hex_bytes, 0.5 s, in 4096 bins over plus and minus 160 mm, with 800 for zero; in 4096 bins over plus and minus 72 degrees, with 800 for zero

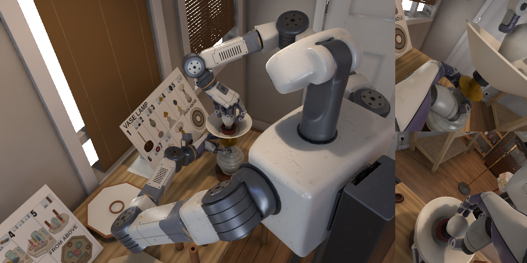R 39 766 906, 0 100 0, 93 -1 -36, 52, tips 15 13 124, 24 80 125, 6 80 125, -10 41 66, -22 39 60. L 33 909 907, 95 31 -3, -3 0 -100, 36, tips 15 -20 124, 24 -69 126, 6 -73 126, -10 -43 56, -22 -42 51. Base. Camera 1066, -6 67 74, 100 9 0

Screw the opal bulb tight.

7F980480C8007FA974BC78078AE7EA7FA7A38018067A47FB8008007E680B8017E6800800800800800800C8A800800800800800800800800800800800800800800800800800800
